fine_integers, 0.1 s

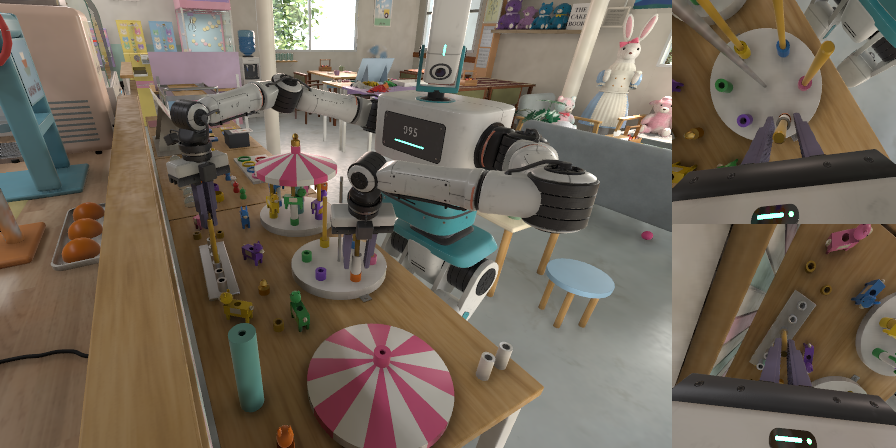R 626 -197 132, 0 0 -100, -97 -23 0, 11. L 380 88 77, -14 -22 -97, -85 52 0, 36. Base. Camera 826 596 549, -53 -70 -48, -81 59 2
62645,-19659,13161,24645,-19466,-2,1071,38039,8841,7704,14234,-25339,1875,3640,0,0,0

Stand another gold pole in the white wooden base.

62646,-19659,13361,24642,-19450,-18,0,38040,8840,8104,14241,-25334,1860,3640,1,0,0
